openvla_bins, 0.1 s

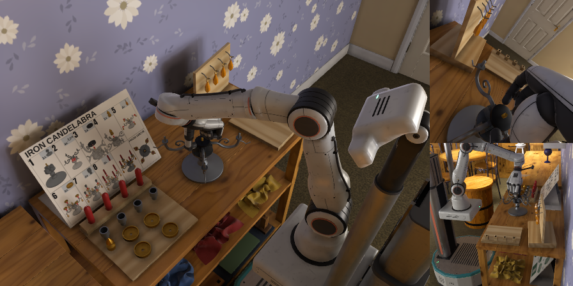R -46 -7 1411, 0 67 74, 71 -52 48, 35, tips 21 27 161, 22 105 164, 9 63 96, -14 58 85, -31 57 77. Base. Camera 1154, 1 -69 -72

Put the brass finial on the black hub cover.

128 128 127 128 128 128 66 128 128 128 128 128 128 128 127 130 128 127 130 128 127 131 128 128 128
